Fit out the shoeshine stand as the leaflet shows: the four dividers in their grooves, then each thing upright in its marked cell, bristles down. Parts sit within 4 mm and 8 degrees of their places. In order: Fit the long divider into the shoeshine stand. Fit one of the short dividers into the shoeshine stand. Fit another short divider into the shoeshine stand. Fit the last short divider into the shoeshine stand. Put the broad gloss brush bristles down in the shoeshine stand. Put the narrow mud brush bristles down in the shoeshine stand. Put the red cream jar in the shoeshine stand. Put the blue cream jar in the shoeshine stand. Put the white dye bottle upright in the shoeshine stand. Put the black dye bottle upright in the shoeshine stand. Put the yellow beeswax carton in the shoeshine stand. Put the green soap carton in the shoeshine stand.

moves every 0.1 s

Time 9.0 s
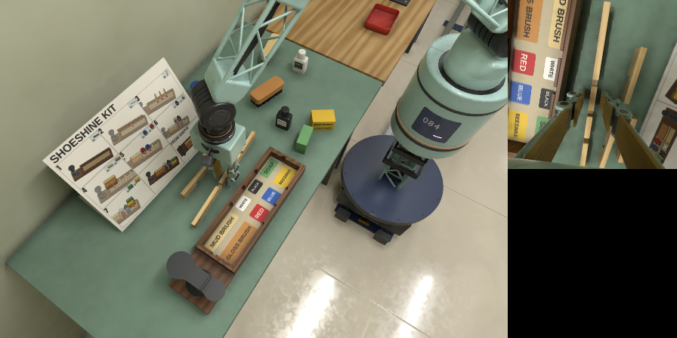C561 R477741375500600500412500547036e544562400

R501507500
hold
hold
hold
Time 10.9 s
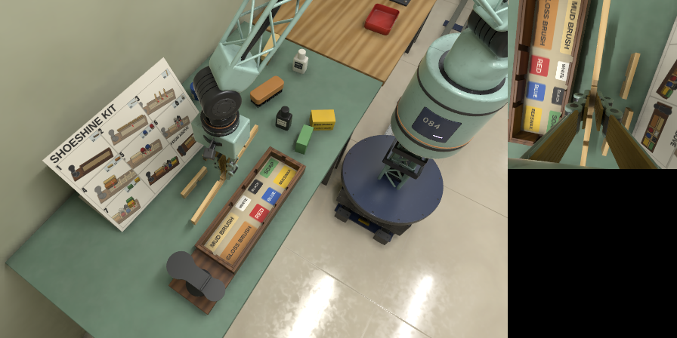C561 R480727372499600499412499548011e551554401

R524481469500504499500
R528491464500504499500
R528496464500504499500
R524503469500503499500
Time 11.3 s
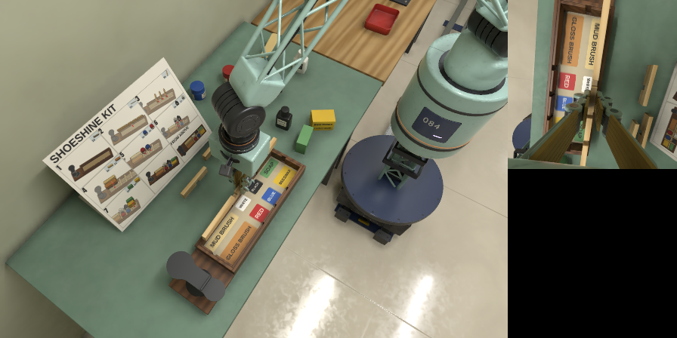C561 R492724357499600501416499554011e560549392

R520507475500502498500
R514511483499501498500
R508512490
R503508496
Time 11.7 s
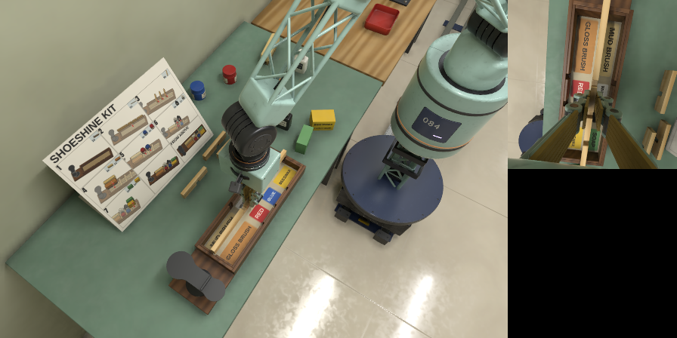C561 R497728350500600501416500555011e561551386

R500502499499500500500
hold
R500499500
hold
R499501501
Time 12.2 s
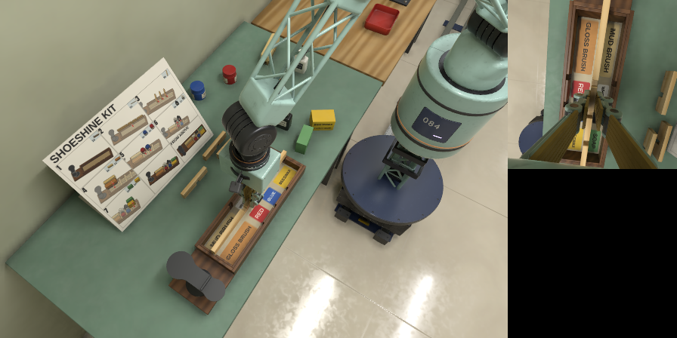C561 R497728350500600500416500555011e561551386

R499503501499501500500
R499506500
R500509500
R500514500
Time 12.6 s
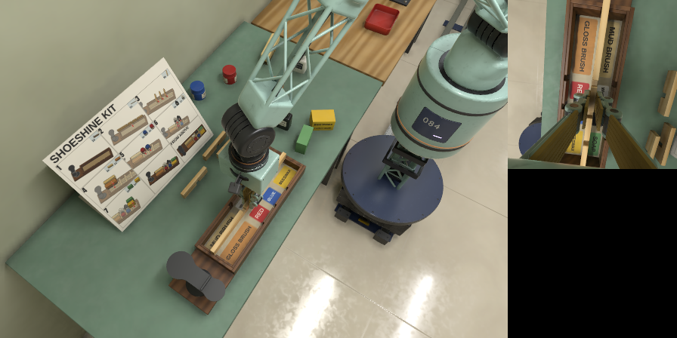C561 R497732350500600499417501555011e559552386

R500517500
R500516500
R499514499
R500508500
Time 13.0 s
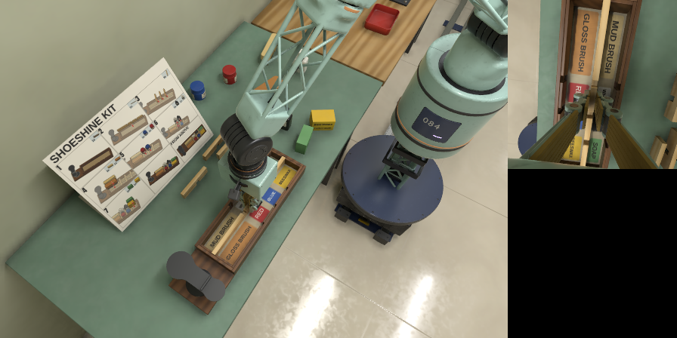C561 R497737350502600501417501555011e556557384

R500503500
hold
hold
R500501500499500500525
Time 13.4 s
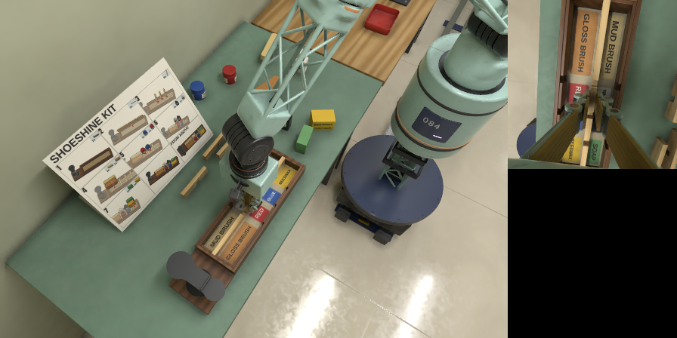C561 R497738350501600500417501555011e556557384

hold
hold
hold
R500500500500500501500
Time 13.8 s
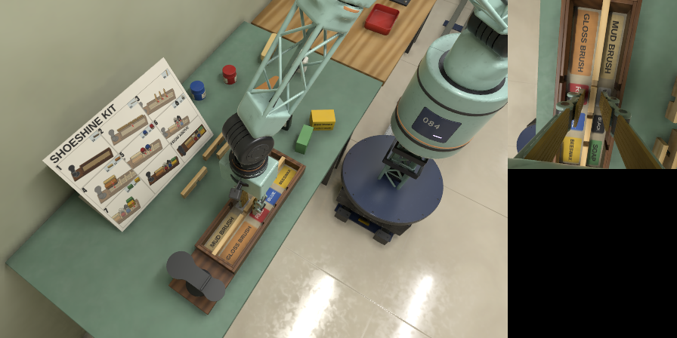C561 R497738350500600499417501555036e556557384

hold
R500498500
R500488500
R497478501
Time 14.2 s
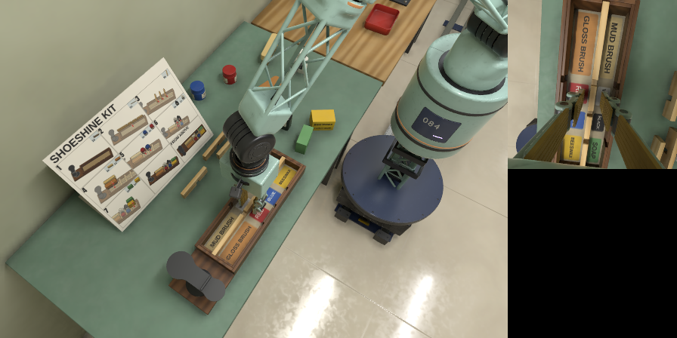C561 R497735350500600499417500555036e557556385

R485473506
R471476511
R462483515
R457489517
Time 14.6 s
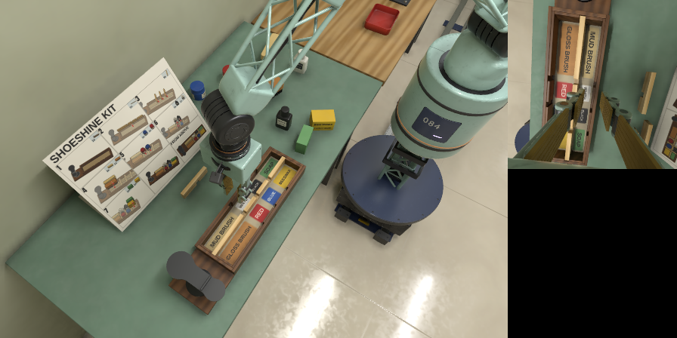C561 R487726354500600499417500555036e556553390

R454495517
R454498517
R455501518500501501500
R456503518
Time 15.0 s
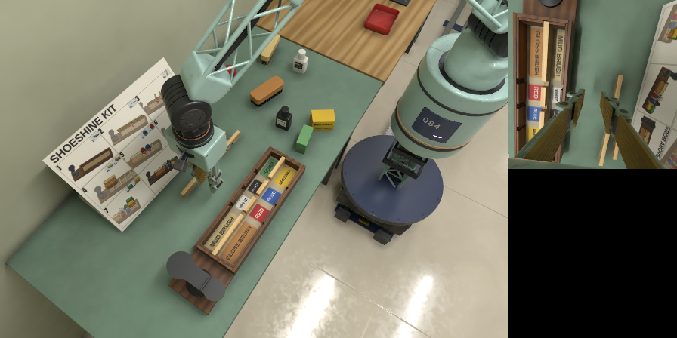C561 R465724362502600499417502556036e547561396

R460506515
R467508512501500502500
R477511509
R486511506
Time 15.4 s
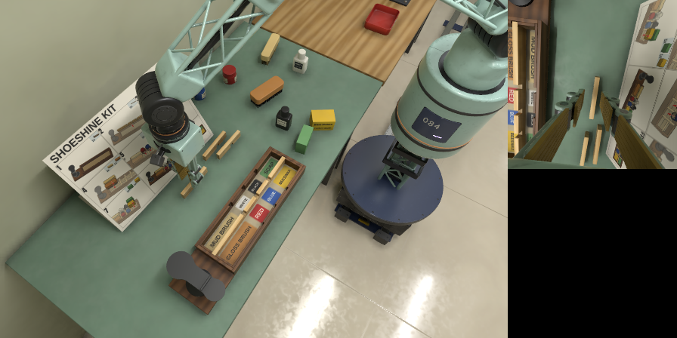C561 R452728367502600500417501556036e539570399

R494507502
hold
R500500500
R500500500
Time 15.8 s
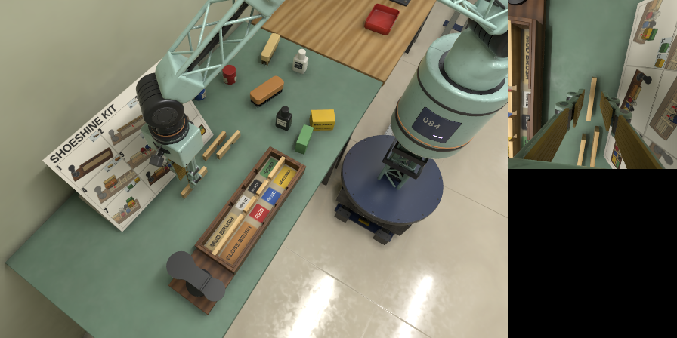C561 R451729368500600500417500556036e538571399

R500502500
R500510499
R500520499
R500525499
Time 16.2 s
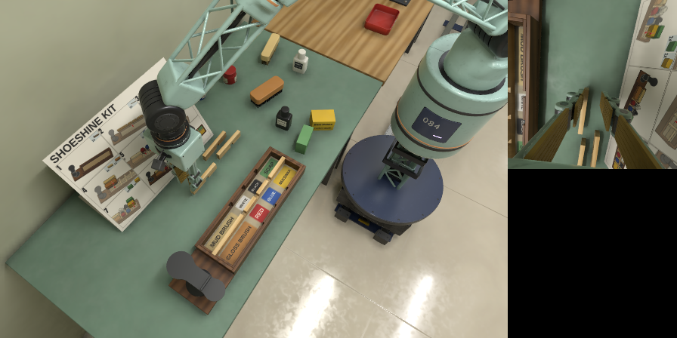C561 R451735367500600500417500556036e537574399

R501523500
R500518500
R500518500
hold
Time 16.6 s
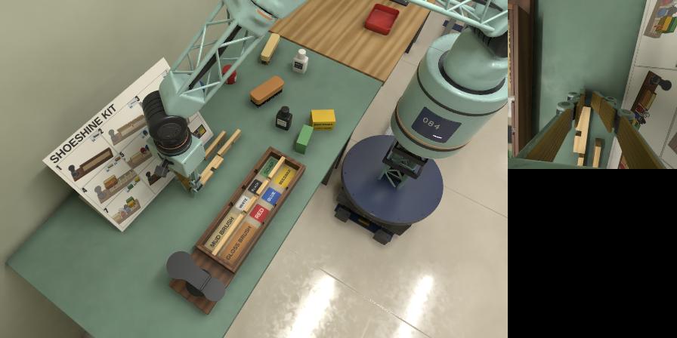C561 R451742367500600500417500556034e534578398

hold
hold
hold
R502490503500500500483
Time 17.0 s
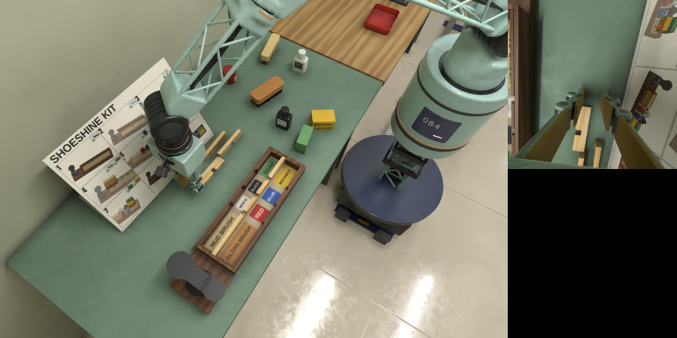C561 R451741367500600500417500556036e534578398

R505479507
R512472517
R519474526
R525479534500501499500
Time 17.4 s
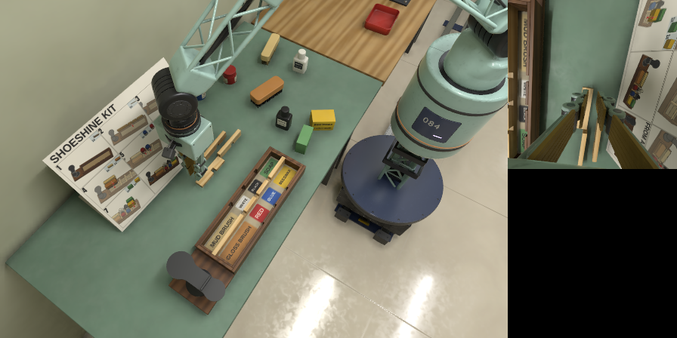C561 R458730376498600500417499556019e540567403

R527484538
R528489539
R529491540501501498500
R529495540501501498500
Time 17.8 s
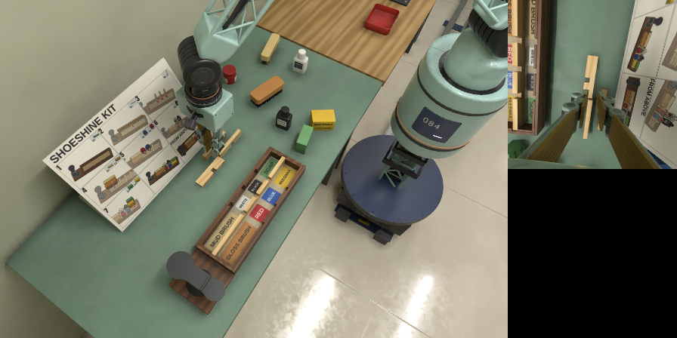C561 R470726393498600499418499557019e546554413

R528498539
R525502535
R522505530501501498500
R516509522
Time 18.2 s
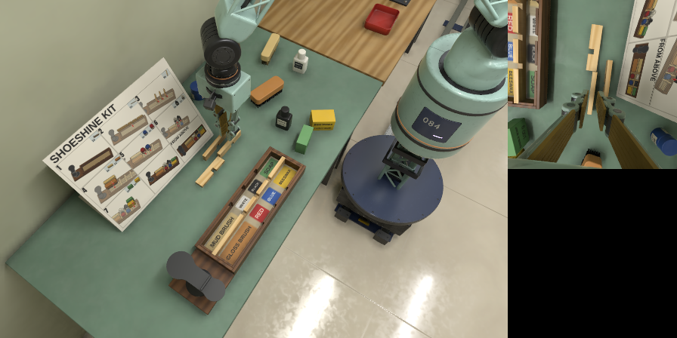C561 R479726406498600499418499558019e550548422

R510510514
R504507506
hold
R500500500
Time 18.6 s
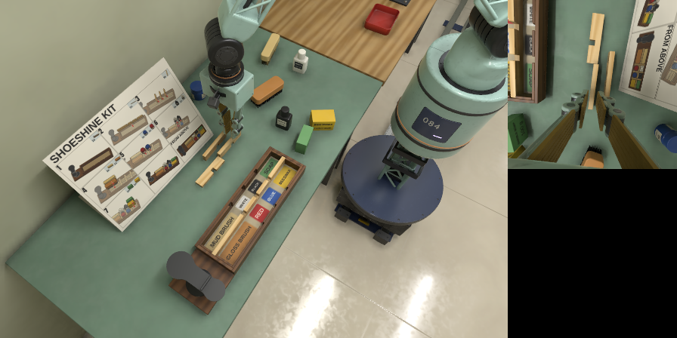C561 R482729410500600499418500558019e549548424

hold
R500501500
R501505501501499500500
R502511503
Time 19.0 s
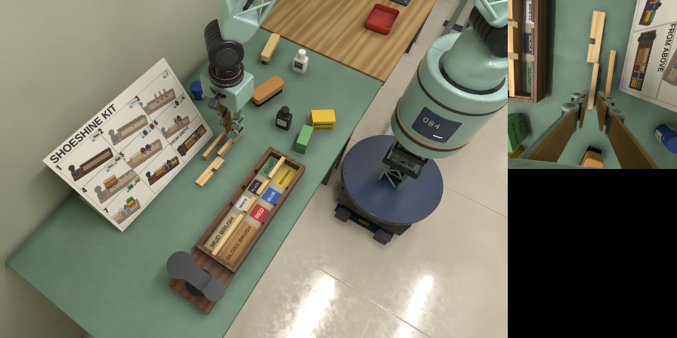C561 R482731410500600500418500557019e549549423

R502518502
R501522501
R500518500
R499511500
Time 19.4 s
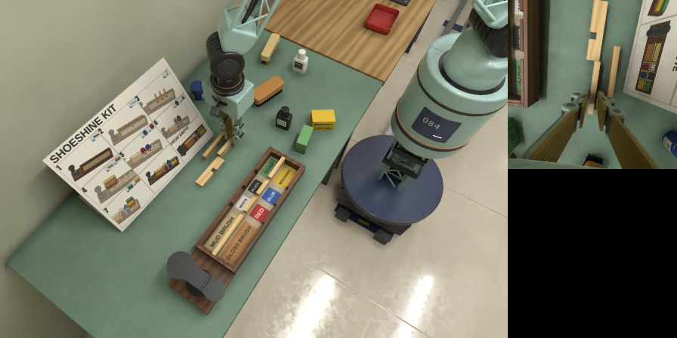C561 R482739411500600500418500557019e544554423

R500504500
hold
hold
R500500500
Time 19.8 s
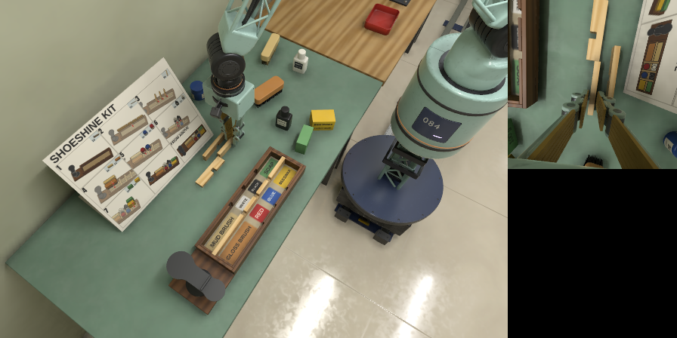C561 R482739411500600500418500557019e544555422

R500501500500500500481
R500500500
hold
hold
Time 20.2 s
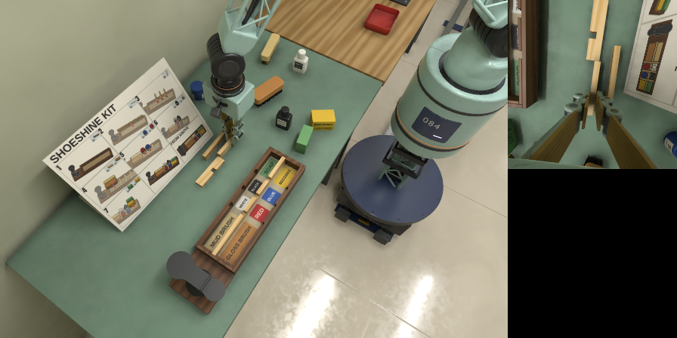C561 R482739411500600500418500557011e544555422

hold
hold
R500498500
R500488499500499500500
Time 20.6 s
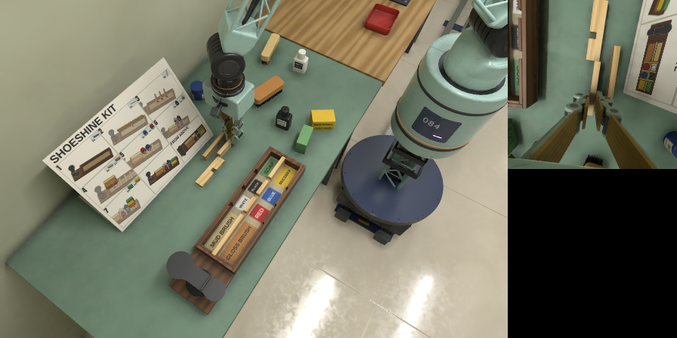C561 R482739411500600500418500557011e544554422

R500476496500496500500
R502468486500487499500
R502467475500478499500
R504472465500473499500
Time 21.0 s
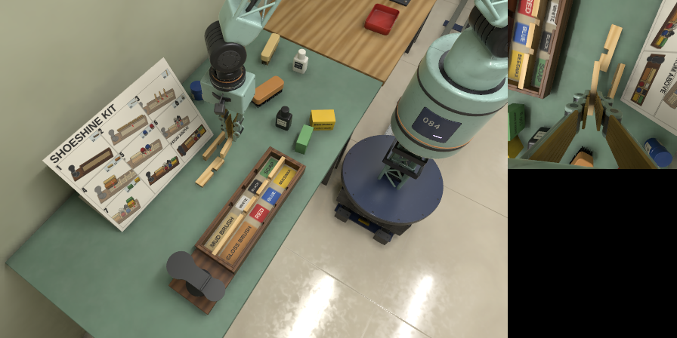C561 R483725403499600500407499536011e551547420

R505478460500470499500
R505485456500469499500
R504488454499470500500
R504491454499470500500
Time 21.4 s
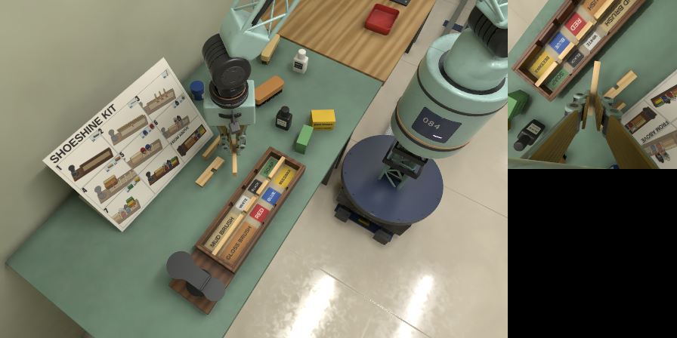C561 R486718384500600501400500490011e557544410

R505494454499470500500
R505497453499470499500
R505500454498470499500
R504503454498470500500
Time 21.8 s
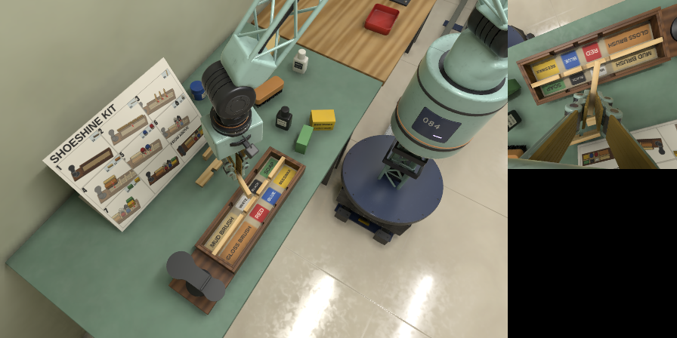C561 R487717366500600502413501451011e560546398

R505507455498471500500
R505512458499473500500
R504516464499477500500
R502518476498485500500
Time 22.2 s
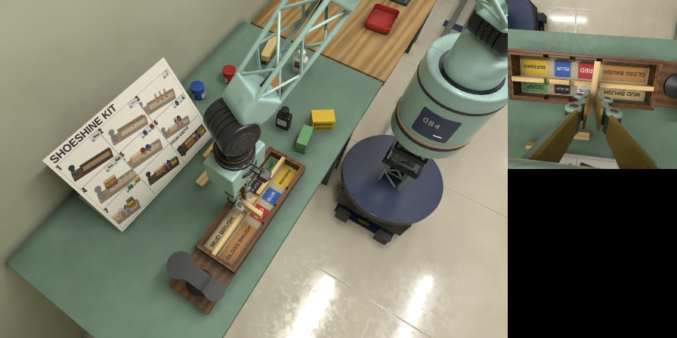C561 R490723346500600502442502419011e560552386

R501517488498493501500
R500510496498498501500
hold
hold
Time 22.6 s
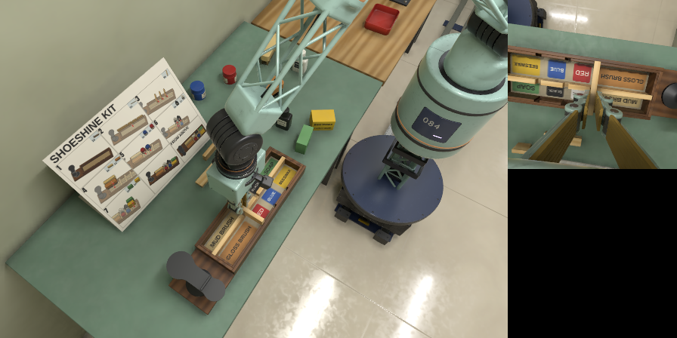C561 R490726345500600500445500417011e559554384

hold
hold
R500505501
R500510501
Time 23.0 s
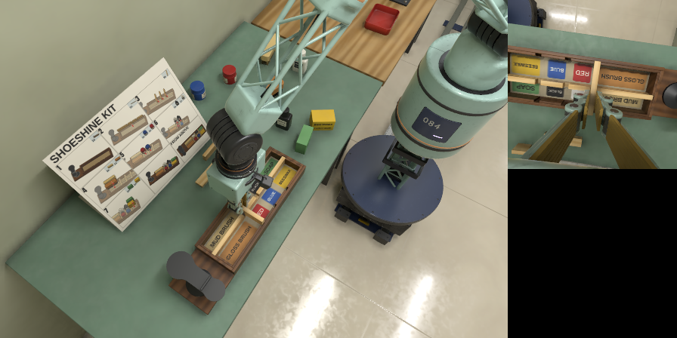C561 R490728345500600500445500417011e558555384

R500515500
R501516500
R500517500
R500515501
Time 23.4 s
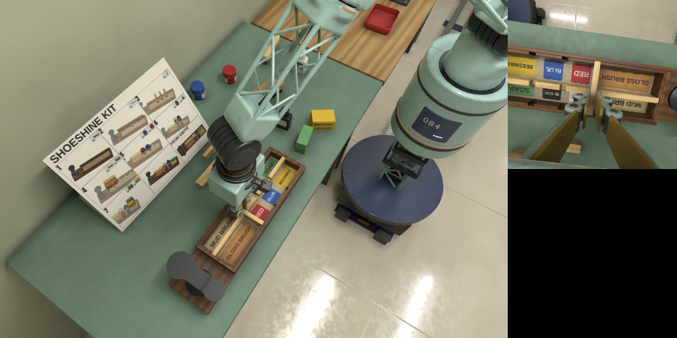C561 R490732345500600500445500417011e556558383

R500514501
hold
hold
R500505500
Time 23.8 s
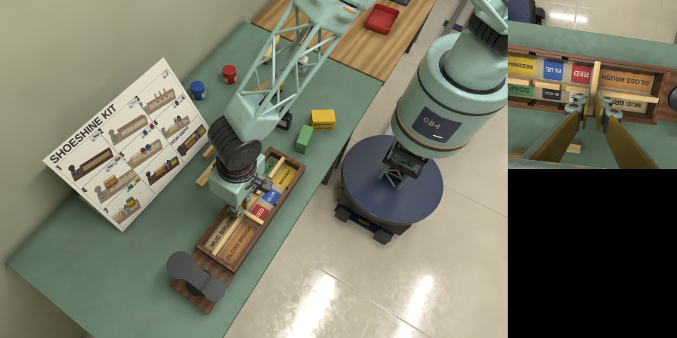C561 R490732345500600500445500417011e556558383

R500496500500500500500
R500486501
R501479500
R501486500
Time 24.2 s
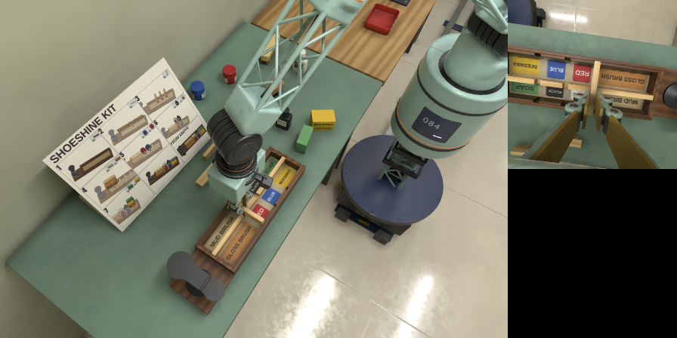C561 R490728345500600500445500417011e558555384

R500495500
hold
hold
R499501500
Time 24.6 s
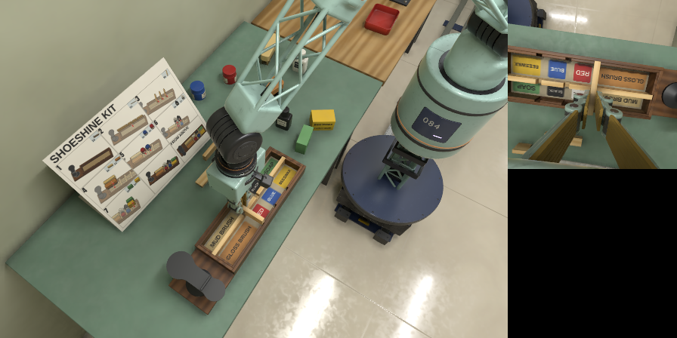C561 R490726345500600500445500417011e559554384

R499503500
R499506500500501499500
R500509500
R500513500500500500500
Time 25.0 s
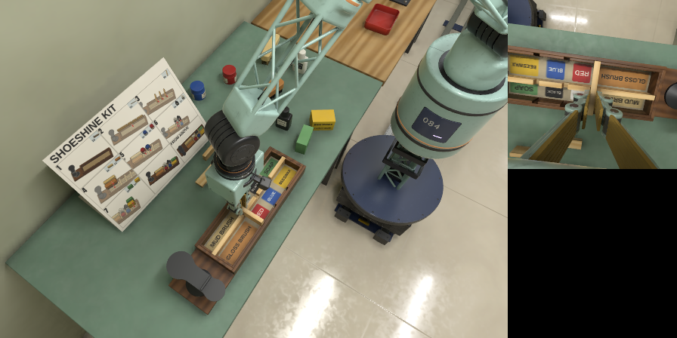C561 R490729345501600500444501417011e557556384

R500516500
R500517500
R500515500
R500515500
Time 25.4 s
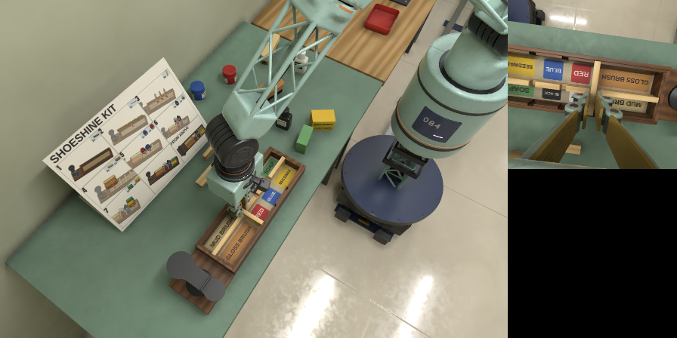C561 R490732345501600499444500417011e555559383

hold
hold
R500505500
R500496500
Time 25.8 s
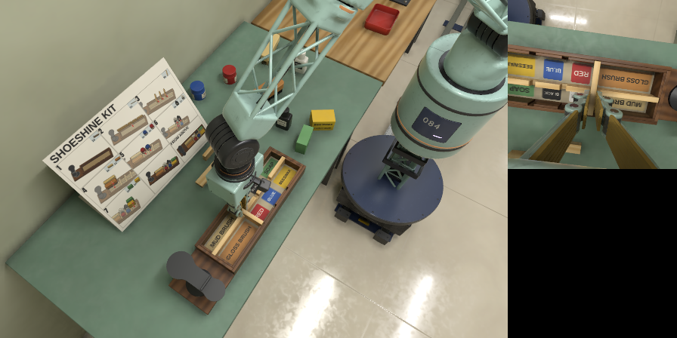C561 R490732345501600500444500417011e555558383

R500486500
R500479500
R500485500
hold
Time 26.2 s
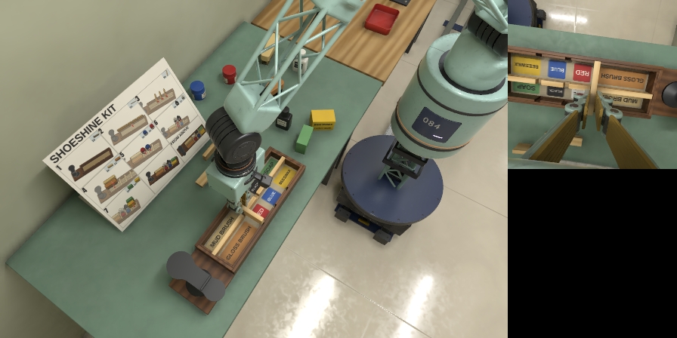C561 R490726345500600500444500417011e558554384

hold
hold
R500505500
R501511500
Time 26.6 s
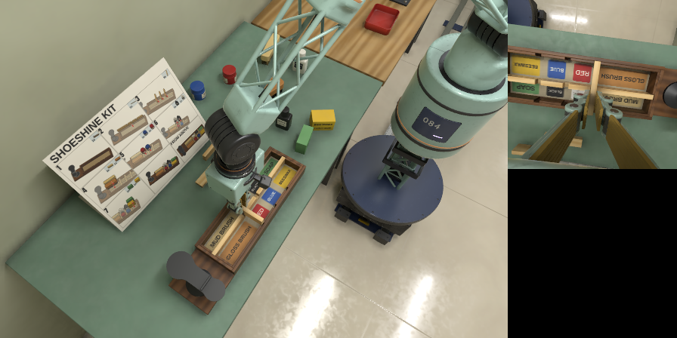C561 R490728345501600500444501417011e558555384

R500516499
R500517500
R500517500
R500514500
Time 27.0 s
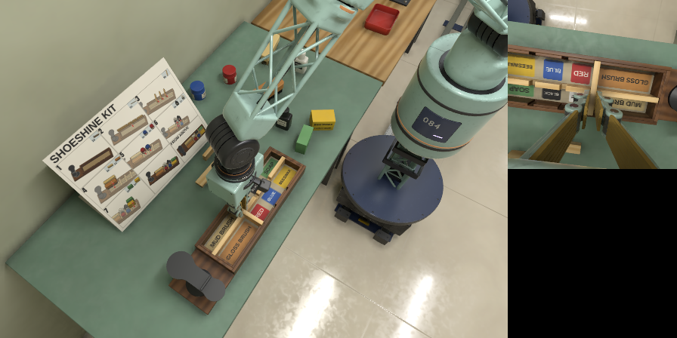C561 R490732345501600499444500417011e555558383

R500515500
hold
hold
R501506500
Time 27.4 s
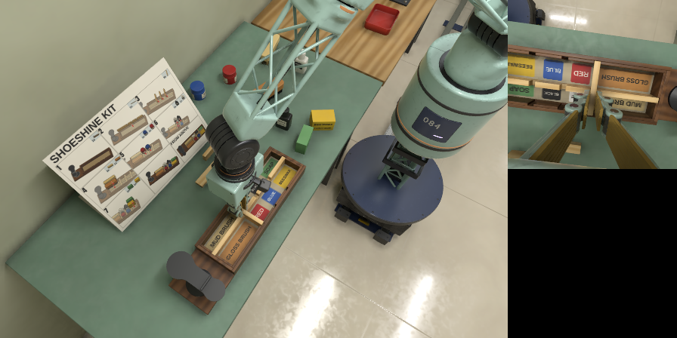C561 R490732345501600500444500417011e555559383

R501496500
R501486500
R500479500
R500486500
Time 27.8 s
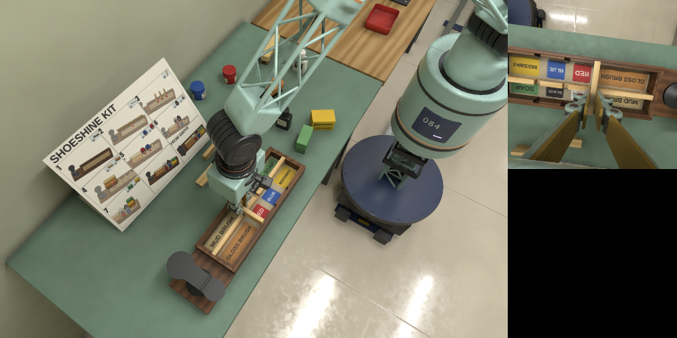C561 R490727345500600500444500417011e558555384

R500495500
hold
hold
R499505500
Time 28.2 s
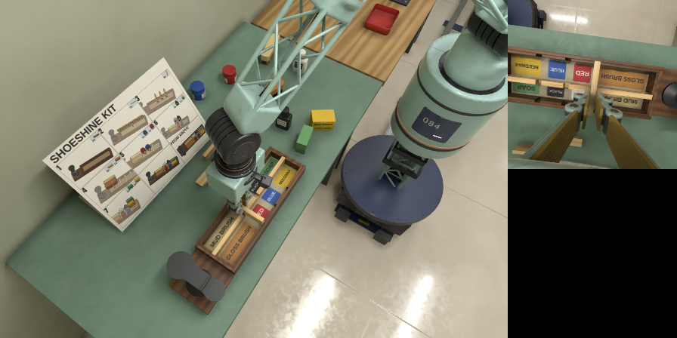C561 R490726345500600500444500417011e558554384

R499511500
R499516500
R500516500
R500516500
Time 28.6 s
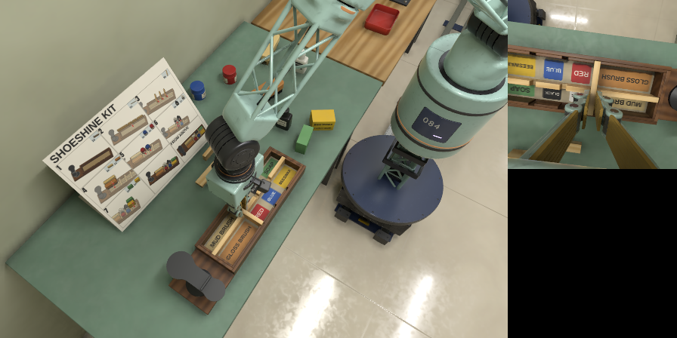C561 R490732345501600500444501417011e556558383

R500515500
R500515500
hold
hold
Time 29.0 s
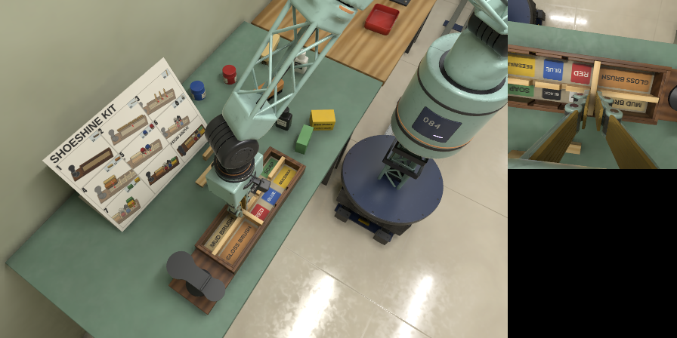C561 R490732345501600499444500417011e555559383

R500505500
R500496500
R500486500
R500479500
